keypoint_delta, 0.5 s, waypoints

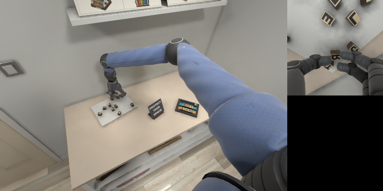R -214 760 764, 3 98 19, -96 -3 28, 15, tips 0 -20 158, 15 20 160, -15 15 159. Camera 805, 0 70 71, 100 0 0

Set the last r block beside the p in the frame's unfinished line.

R526459497484500505512501495t500503499i500495498m500500500
